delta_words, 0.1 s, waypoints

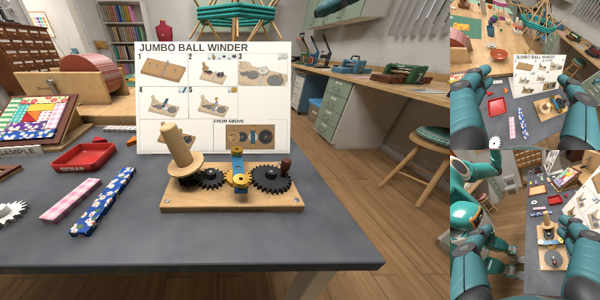R 123 -65 193, -91 39 -14, -6 20 98, 110, tips 0 -64 146, 12 63 147, -12 63 147. L -309 -171 242, 39 36 85, 92 -19 -34, 110, tips 0 64 146, 12 -63 147, -12 -63 147. Base. Head 0 32. Camera 251, 0 53 85, 100 0 0

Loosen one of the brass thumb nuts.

R left 21 down 35 away 3 cw 1 tipright 10 close 20t500508500i500487500m500487500 L right 15 down 51 away 2 tipnear 6 ccw 3 tipleft 3 close 20t500493500i500514500m500514500 B500500500 E503497
